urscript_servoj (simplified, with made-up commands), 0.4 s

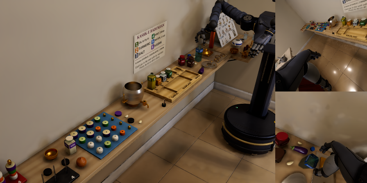R joints 64 118 -77 136 -116 100 -55, 207 -546 182, -8 2 -100, -27 -96 0, 63, tips 15 7 124, 23 86 126, 7 86 126, -10 40 66, -21 39 60. L joints 86 18 -54 99 60 -102 45, 545 15 367, 0 0 -100, -93 37 0, 96, tips 15 12 123, 21 -106 124, 4 -106 125, -13 -107 122, -28 -104 102. Torso joints 674. Base. Camera 2465 479 1192, -68 -51 -53, -61 79 1
right: servoj([1.1172, 2.0611, -1.3378, 2.3750, -2.0275, 1.7471, -0.9612])
right: rq_move(86)
right: set_thumb([0.015, 0.007, 0.124])
right: set_index([0.023, 0.086, 0.126])
right: set_middle([0.007, 0.086, 0.126])
right: set_ring([-0.010, 0.040, 0.066])
right: set_little([-0.021, 0.039, 0.060])
left: servoj([1.4989, 0.3180, -0.9379, 1.7216, 1.0477, -1.7729, 0.7845])
left: rq_move(0)
left: set_thumb([0.015, 0.012, 0.123])
left: set_index([0.021, -0.106, 0.124])
left: set_middle([0.004, -0.106, 0.125])
left: set_ring([-0.013, -0.107, 0.122])
left: set_little([-0.028, -0.104, 0.102])
set_torso([0.674])
set_base([0.000, 0.000, 0.0000])

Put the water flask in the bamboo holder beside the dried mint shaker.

right: servoj([1.0456, 2.0067, -1.4730, 2.3552, -2.1435, 1.6286, -0.8483])
right: rq_move(85)
left: servoj([1.4987, 0.3192, -0.9372, 1.7234, 1.0482, -1.7734, 0.7850])
set_base([0.000, 0.000, -0.0004])
